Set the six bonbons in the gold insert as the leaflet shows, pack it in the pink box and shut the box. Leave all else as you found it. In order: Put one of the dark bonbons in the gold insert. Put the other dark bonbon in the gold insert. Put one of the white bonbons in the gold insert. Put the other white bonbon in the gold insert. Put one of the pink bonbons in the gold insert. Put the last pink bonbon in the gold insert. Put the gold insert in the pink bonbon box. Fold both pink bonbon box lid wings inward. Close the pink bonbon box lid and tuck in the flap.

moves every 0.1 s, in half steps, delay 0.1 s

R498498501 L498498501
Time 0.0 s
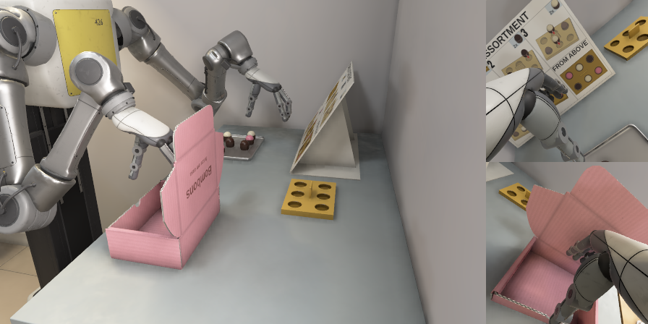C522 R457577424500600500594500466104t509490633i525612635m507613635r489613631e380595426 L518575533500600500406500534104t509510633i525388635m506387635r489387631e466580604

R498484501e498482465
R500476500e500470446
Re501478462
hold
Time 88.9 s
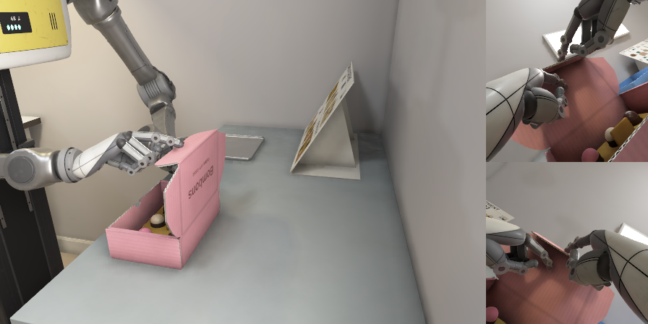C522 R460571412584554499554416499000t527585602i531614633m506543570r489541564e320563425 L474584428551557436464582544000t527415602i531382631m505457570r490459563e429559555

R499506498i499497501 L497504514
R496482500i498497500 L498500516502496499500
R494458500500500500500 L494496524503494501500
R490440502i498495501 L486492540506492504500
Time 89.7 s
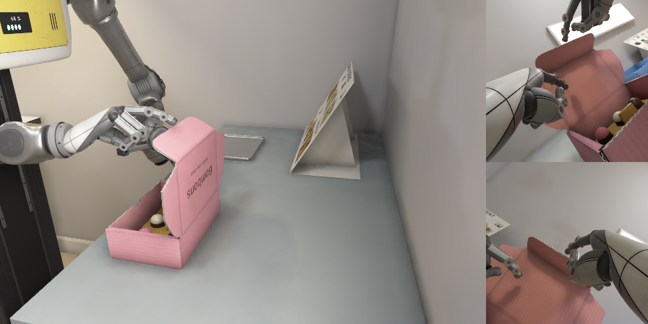C522 R458557412584554499554416499000t527585602i530612633m506543570r489541564e318563421 L470583441553564444456577547000t527415602i531381631m505457570r490459563e419558565

R497490499i501505499
hold
hold
R491496471500504506500 L500496522503494501500
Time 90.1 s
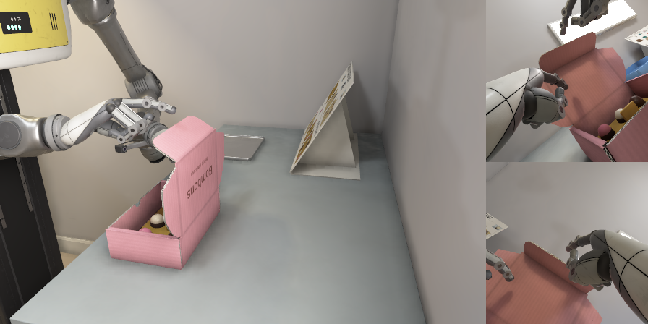C522 R458555412584554499554416499000t527585602i531618631m506543570r489541564e318563420 L470583443553565445455576546000t527415602i531381631m505457570r490459563e416558566

R483494442501508513500 L502492549505488507500
R478490414500508517500 L505490571508482510500e466480544
R478488397501510519500e494500382 L506488584510478509500e466476550
R484488390502510521500 L506486586511476511500e465476546
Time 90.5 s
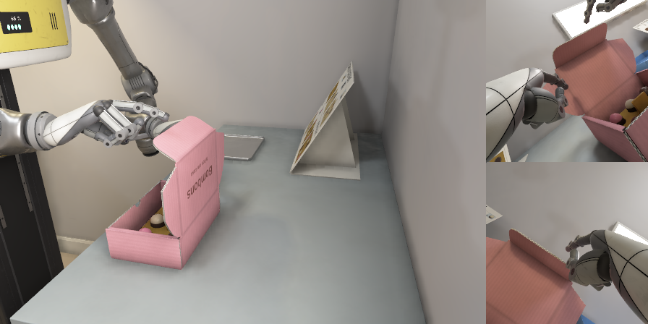C522 R455554399578562496562422497000t527585602i531618631m506543570r489541564e317563410 L471582454554569453447572545000t527415602i531381631m505457570r490459563e411556572

R492490393502508521500 L508486579509476512500e467480537
R509500399500502517500 L518488549507478508500e484492515
R528510403500498515500 L533490519504482505500
R541524410499498513500 L565490491503486501500
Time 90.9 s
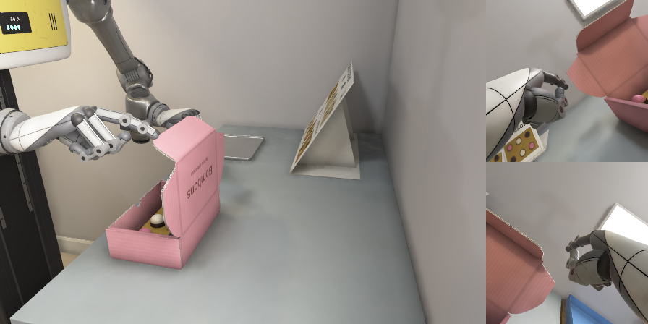C522 R454554378569572495571430494000t527585602i531618631m506543570r489541564e318560381 L474580468555576465436565540000t527415602i531381631m505457570r490459563e406551580

R549532422500498511500 L591490479503490501500e561516458
R548544448499498507500 L592488476503492501500e570510459
R544550476 L576488476e560506463
R540562503 L549488465e546510460
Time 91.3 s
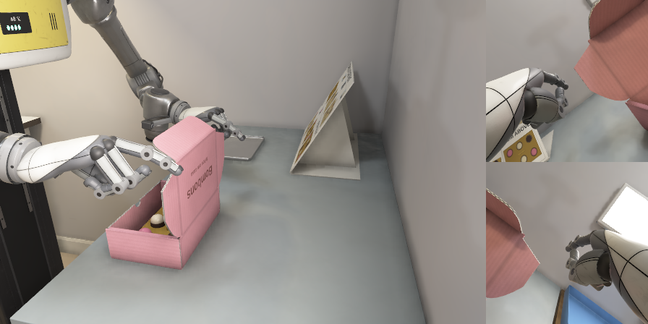C522 R464562364564576496576436495000t527585602i531618631m506543570r489541564e327557363 L491578464556577470432564536000t527415602i531381631m505457570r490459563e416554573

R536570520 L525490455e536514455
R528560527 L507492454e523516456
R518542529 L496494458e512516461
R501522530 L484498470e500514472
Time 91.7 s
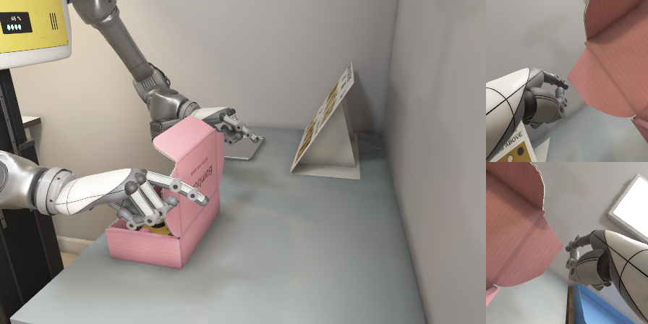C522 R472575367564576496576435495000t527585602i531618631m506543570r489541564e334563370 L496577455557577470432564536000t527415602i531381631m505457570r490459563e424557564

R487510527 L476500484e491512484
R478502522 L472502494e485508495
R476502516 L471502499e485506500
R476502514 L471504503e482504503
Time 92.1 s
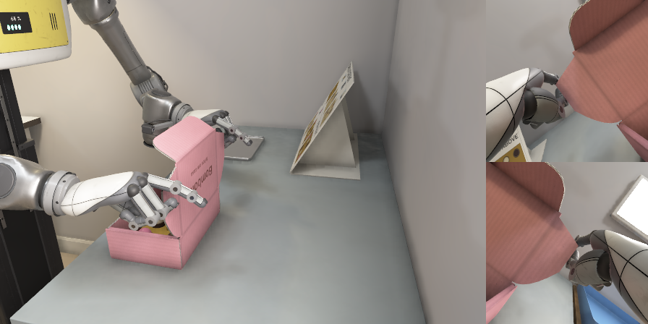C522 R469577372564576495576435495000t527585602i531618631m506543570r489541564e332565377 L492577452557577470432564536000t527415602i531381631m505457570r490459563e422559560

R471504514 L469506504e480506504
R470504516 L467504503e480506504
R471504518501500502500t500500501 L465504499m501500499e480506499
R474502521 L464504495500498500500e479508496
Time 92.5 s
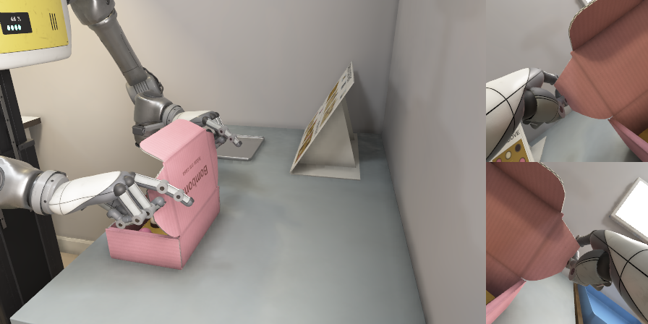C522 R464578375564576496576435495000t527585602i531618631m506543570r489541564e327564380 L486578453557577470432564536000t527415602i531381631m505457570r490459563e418560561

R476502525500502500500 L465502493500496500500
R477504529500506500500 L465502488500494500500
R478502530498508501500 L466502486502492499500
R483500533498510501500 L468502480502490499500
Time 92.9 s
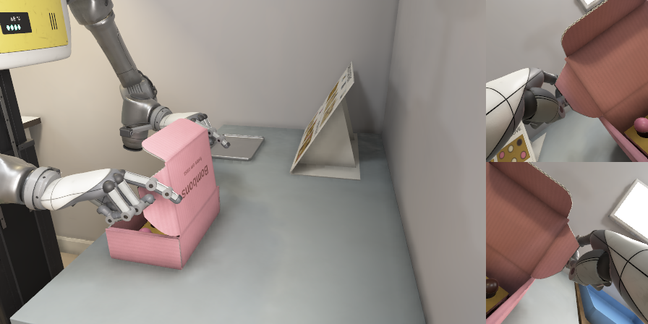C522 R459578379564577495576436492000t527585602i531618631m506543570r489541564e322564387 L479578452557577471431564533000t527415602i531381631m506457570r490459563e413562560

R488500535498514501500 L471502477502488499500
R493502535500514500500 L475502476502486499500
R496500532500514500500 L480500476502486499500
R497500525499510498500 L484500481500490500500
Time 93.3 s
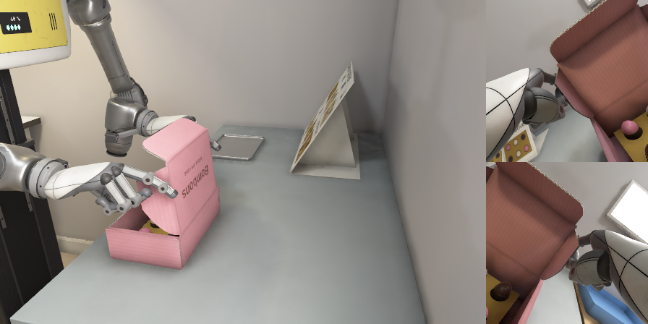C522 R456579386563577488575436485000t527585602i530618631m506543570r489541564e321565408 L474579447560577478428564527000t527415602i530381631m506457570r490459563e405568550

R496500517497506499500i502501500 L487500488500494500500
R492504512498502501500i502501499 L485502495i502500500
R487508510 L484506498
R478512509i503500500 L477512503i503500500e492498507
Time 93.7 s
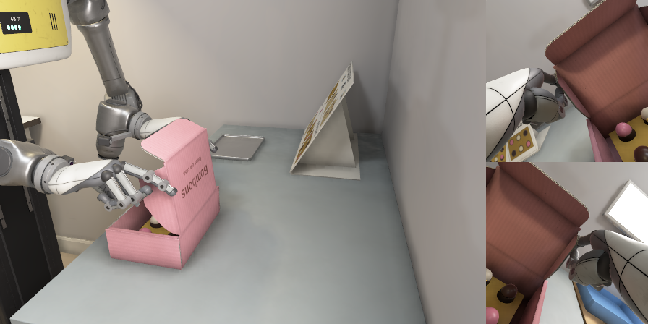C522 R455579388563577486575436483000t527585602i529620630m506543570r489541564e321564416 L471579446561577479427564524000t527415602i529380631m506457570r490459563e402569547

R470516510i504499500 L468518506i504501500e487498512
R460522514 L458524508e478498515
R457528515i504497501 L454528510i505503501e472496516
R457530515499498503500i505496501 L454530510503504503500i505504501e474496517
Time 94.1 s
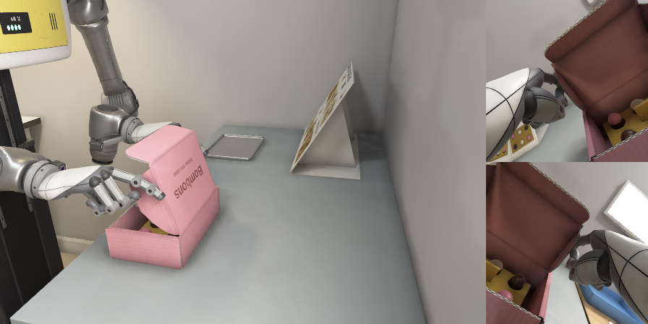C522 R449583390563577486575436482000t527585602i529621630m506543570r489541564e316562420 L465583448561576479427564523000t527415602i529379630m506457570r490459563e400568549

R460532512500496506500i505496502 L457532511506504504500i505505501e478494520
R463534510499494509500i505495502 L463534510507506508500i505505501
R467536509500492511500i505495502 L467534509506508510500i505504501
R471538507501490513500 L471536507506510510500i505505502
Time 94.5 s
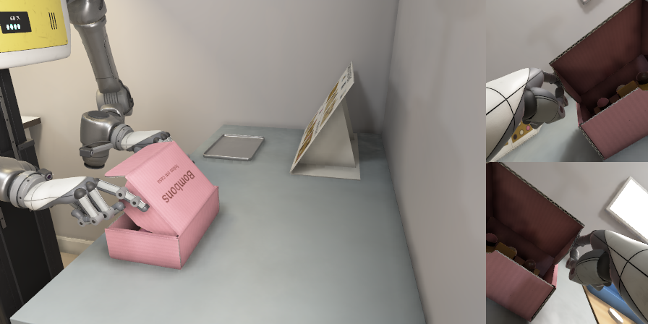C522 R441589392560579488577439483000t527585602i530620631m506543570r489541564e309557423 L458589450557579479425561526000t527415602i530381630m506457570r490459563e395567553

R476536505501490513500 L474536506506510510500
R484530502500492511500i506496501 L483530505506508509500
R490520497498496505500 L490518508i506502501
R497504477496500495500 L506502521500500496500
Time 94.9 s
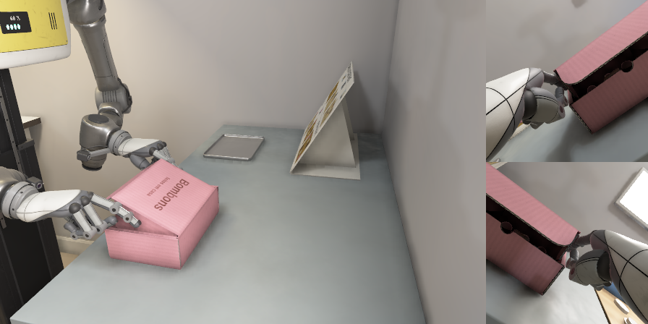C522 R436596392555583491582444486000t527585602i531618631m506543570r489541564e305556417 L453596452552583479423556531000t527415602i531384632m506457570r490459563e393566557

R503490460496502484500 L523486536498498490500i505501500
R505476459496502484500i499500500 L530478533498498490500i501499499e523486532
R499462470497498488500i496502499 L530472520500502494500i496497499
R487444484498490494500i496503499 L530470511500512500500
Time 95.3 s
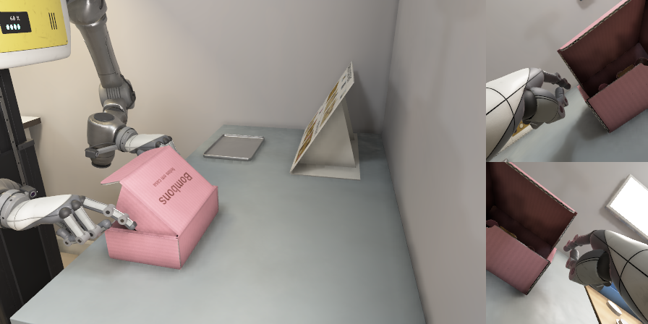C522 R437593385562578489576437486000t527585602i534616632m506543570r489541564e306556417 L458593458556580478426560529000t527415602i535384632m506457570r490459563e394564562

R473432491499482498500 L532468509502522506500i497498500
R467428498500476500500 L533466508506530509500
R470432499500474500500 L536466509506534510500i499500500
R476440499500476500500 L539468510507536512500
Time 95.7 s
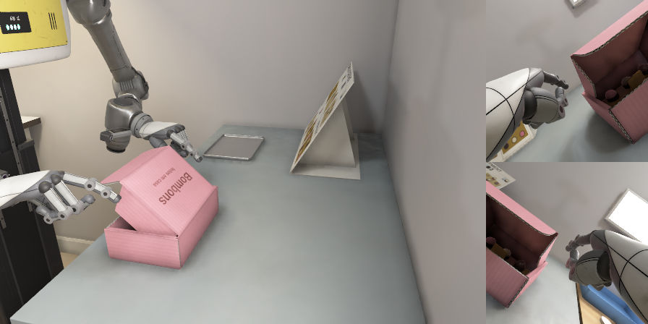C522 R432579384564577497577436497000t527585602i531619631m506543570r489541564e297550399 L464587459549583471429556543000t527415602i532381631m506457570r490459563e405559569

R485452500500480500500 L539470510509538512500e605428553
R493462503502486499500 L539472510508538510500e610418549
R499468509502488499500 L537474511508538510500
R502468516500488500500 L538476509510538509500
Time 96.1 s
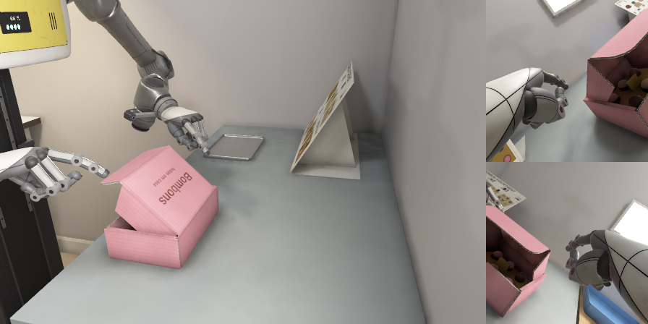C522 R429570385564577506577436506000t527585602i531619631m506543570r489541564e292541379 L472581461534588465440548563000t527415602i531381631m506457570r490459563e425545580

R505468524499490498500 L537474507510538509500
R506470530499490498500 L538474504512536508500
R509472538500490500500 L538476504512536508500
R509472539500490500500 L538478502512536508500
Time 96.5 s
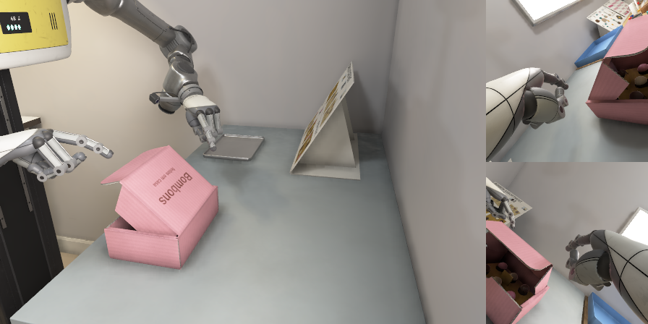C522 R431564390564577510576436512000t527585602i531619631m506543570r489541564e294539371 L479576462520592466456539581000t527415602i531381631m506457570r490459563e445525585

R510476537500490500500 L538478502511536506500
R506484526 L530482501510528504500
R502492514 L520486501508518503500
L509492501505510502500
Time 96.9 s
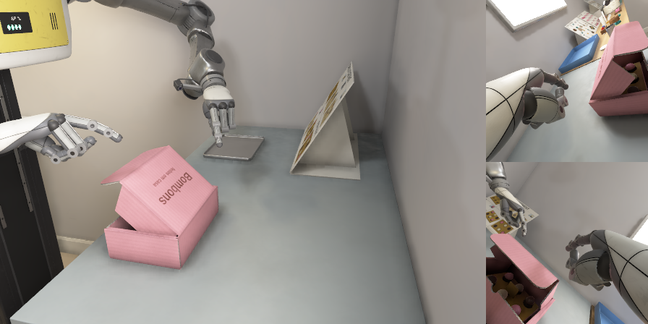C522 R433560397563577513575436516000t527585602i531619631m506543570r489541564e298541366 L486573462509595469474532591000t527415602i531381631m506457570r490459563e461505582

R497496503
hold
hold
R496506510502498499500 L484502470502504499500
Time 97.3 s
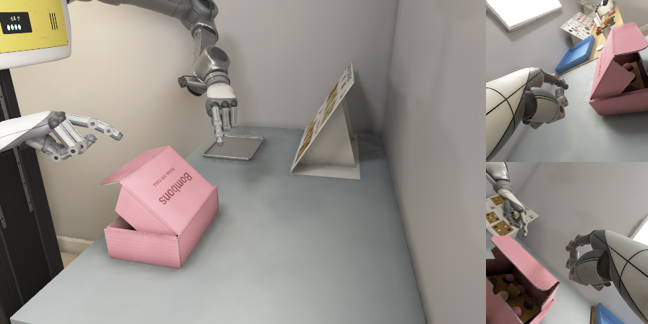C522 R433559397563577513575436516000t527585602i531619631m506543570r489541564e299541366 L487572463507595470477530592000t527415602i531381631m506457570r490459563e465500581

R490514523 L469506439504510500500
R486522536500498500500 L457510414509514501500
R485526543500496500500 L452512403512516502500e572494394
R481532551 L450516402512518502500
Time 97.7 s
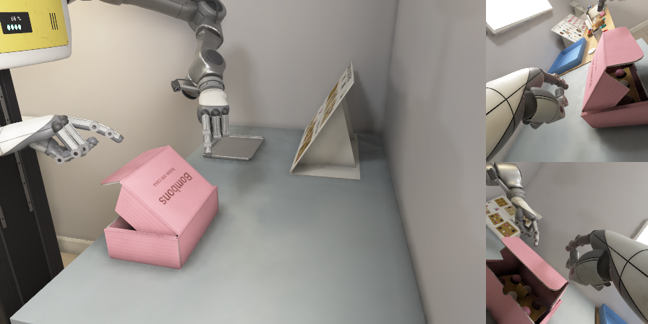C522 R431563403563577514575436517000t527585602i531619631m506543570r489541564e297542370 L480574450505596474483526595000t527415602i531381631m506457570r490459563e472502571

R479538556500496500500 L455522410509516501500
R481542555500496500500 L467530440507510501500
R484542547500496500500 L480536471
R492536529 L490536491
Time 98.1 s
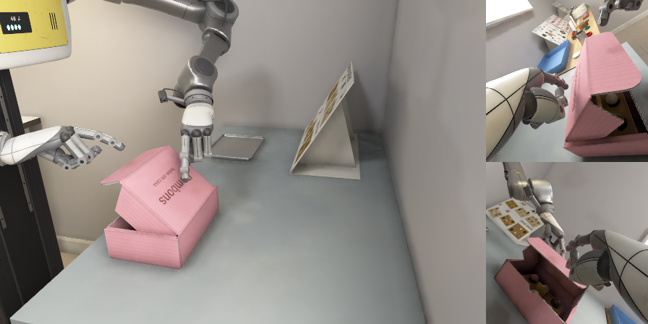C522 R428572415562577515574436519000t527585602i531619631m506543570r489541564e294545385 L472581434501598480492520598000t527415602i531381631m506457570r490459563e482505549

R500530511 L493532499
R506532500 L496520500
R509538496 L496512501
R509544496
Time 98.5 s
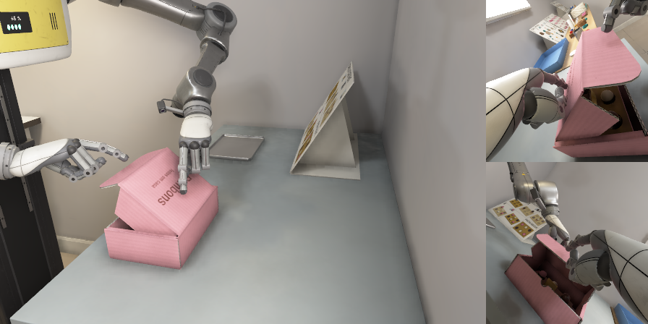C522 R428578416562577516574436520000t527585602i531619631m506543570r489541564e294546387 L472585433501598479492521598000t527414602i531380631m506457570r490459563e481509549

R509542496 Li501502500
R511534496
R514524497 L498502501i501503501
R514516497 L498502501
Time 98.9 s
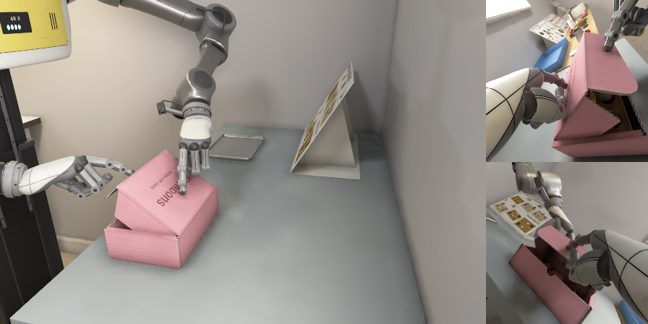C522 R431586415563576516574435519000t527585602i532620630m506543570r489541564e297549389 L471586433501598479492521597000t527415602i531380630m506457570r490459563e480510549

R514512497i499498501 L496502501
R512510497 L496504501i501504502
R510512498 L496504501
R504518500i498498501 L494508502
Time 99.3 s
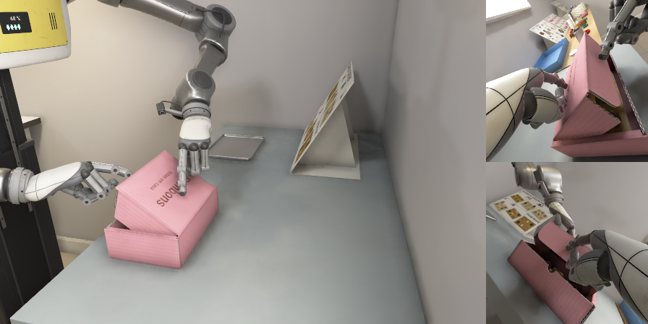C522 R433588415563576516573435520000t527585602i532619631m506543570r489541564e300551389 L471586433501598479492521597000t527415602i531380631m506457570r490459563e480510549

R500522500 L494510502i501505501
R498526501 L493514503
R496528501 L493514503i501505502
R494526500 L493514503
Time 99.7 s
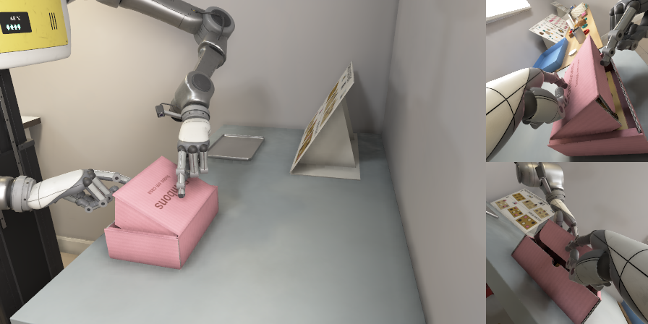C522 R433593415563576516573435520000t527585602i532617632m506543570r489541564e301552391 L470588434501598479492521597000t527415602i531379630m506457570r490459563e479512549

R492522501 L494516502i501506503
R488516503i497501500 L494516502i501507502
R486508503i497502499 L496516501
R482490503i497504499 L496514500i501508503
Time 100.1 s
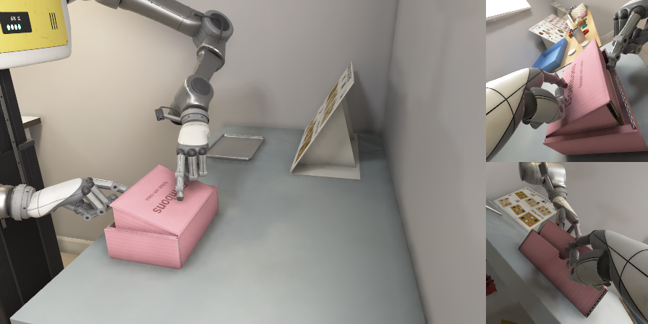C522 R431597415562576516574435520000t527585602i531615632m506543570r489541564e300552393 L470590434501598478492522597000t527415602i531378630m506457570r490459563e478514550

R480470504501502502500 L496514500i500509503
R492450501500504506500i499504498
R510442498498506512500i501500499 L498508501i500508503
R532462494498506512500i502500500 Li500508503
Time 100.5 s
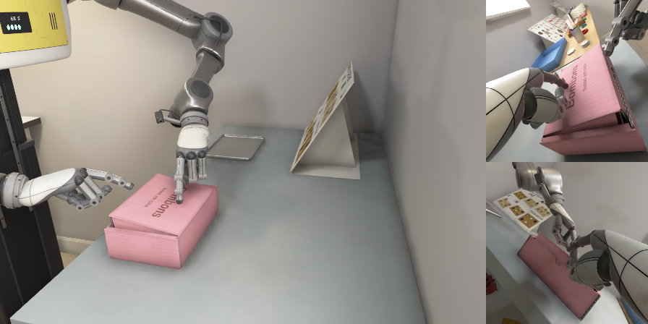C522 R429589416559579514577439518000t527585602i529619631m506543570r489541564e297549391 L470591434501598478492522597000t527415602i532381630m506457570r490459563e477516550

R543496489
R533526491 Li499508503
R514542497i500499500 L499508503
R498552501 L497510503504500499500
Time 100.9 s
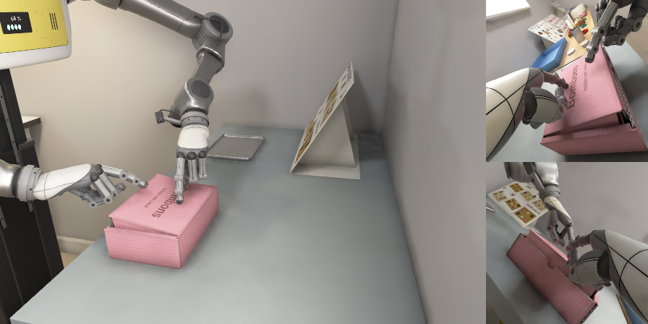C522 R436591414557581513579441517000t527585602i531619631m506543570r489541564e303553388 L470591433501598478492522597000t527415602i532381631m506457570r490459563e477516550

R494552500 L497508503i498508503
R494536500 L500494504
R496520501 L502476506
R498506501 L502460510i499505501
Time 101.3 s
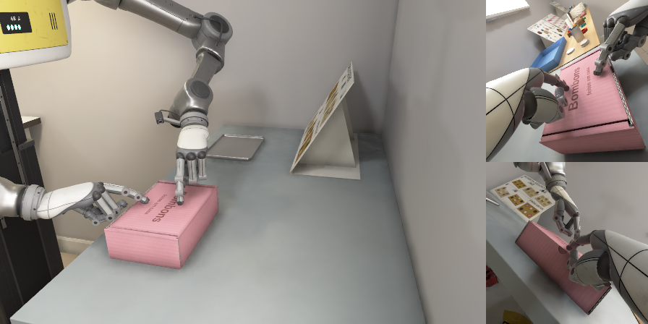C522 R435600414558580513579441517000t527585602i531621630m506543570r489541564e304555393 L470591434502598479492521597000t527415602i531388634m506457570r490459563e477516550

R498496501i501496502 L499452518500498500500i500495498
R496470501 L492450540497492499500i501492497e495466547
R489446500i500496502 L489450563496488500500e474478575
R470434489i500499500 L483450582491484499500e451488599
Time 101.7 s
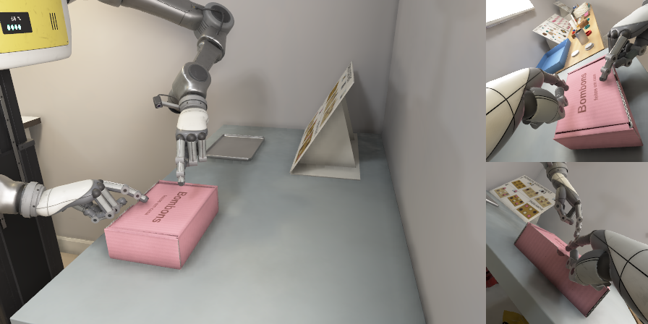C522 R435597414558581513579441517000t527585602i532618631m506543570r489541564e303554393 L469582440503598478489522597000t527415602i531383632m506457570r490459563e478509555

R449438475499502498500i500501500 L479454592491482499500
R430446459500504496500i500501499 L478462584490484497500
R416456447500504496500 L481470572493486499500
R420466446500504496500 L486478555495488498500
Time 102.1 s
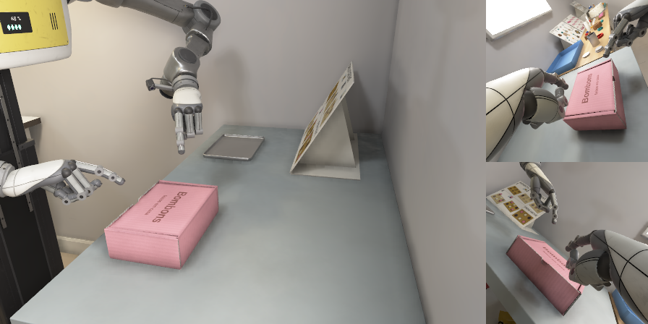C522 R424585408559580512578440516000t527585602i531618631m506543570r489541564e293545388 L466573457507596472478528593000t527415602i531382631m506457570r490459563e467507575

R434476453i500501500 L489484541496490500500
R460486471 L494492524
R485494489499502498500
hold
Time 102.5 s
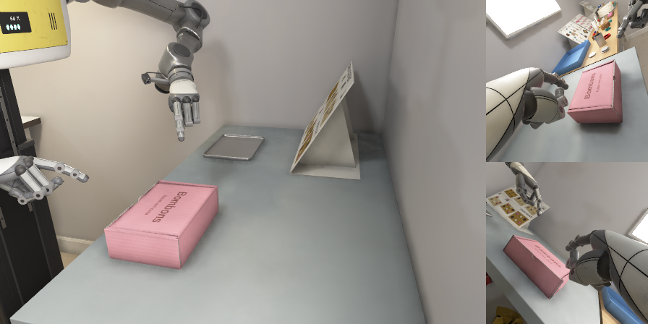C522 R412580400560579512578439515000t527585602i531619631m506543570r489541564e281532387 L464569464508595470473531591000t527415602i531382631m506457570r490459563e457506586

hold
hold
hold
hold
hold
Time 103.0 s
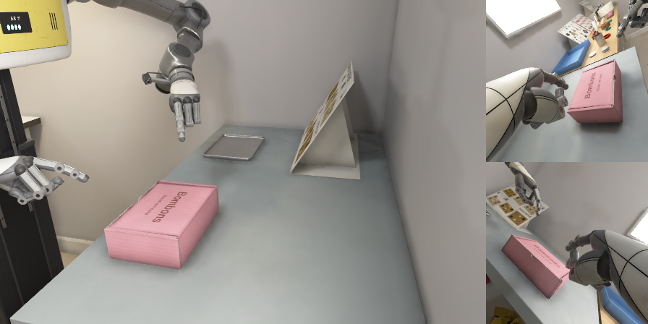C522 R413580400561579511577438515000t527585602i531619631m506543570r489541564e281532388 L464570464508595470473531591000t527415602i531382631m506457570r490459563e457506586

hold
hold
hold
hold
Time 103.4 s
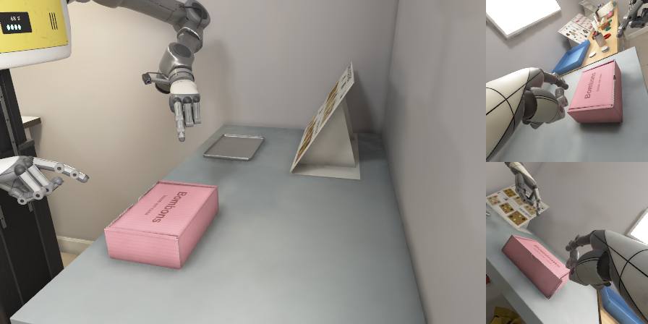C522 R413580400561579511577438515000t527585602i531619631m506543570r489541564e281532388 L465570464508595470473531591000t527415602i531382631m506457570r490459563e457506586

hold
hold
hold
hold
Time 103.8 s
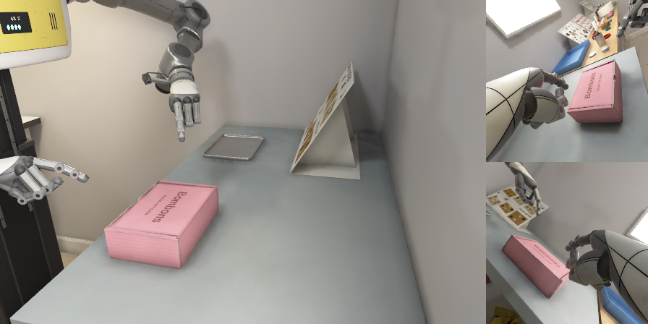C522 R413580400561579511577438515000t527585602i531619631m506543570r489541564e281532388 L464570464508595470473531591000t527415602i531382631m506457570r490459563e457506586

done
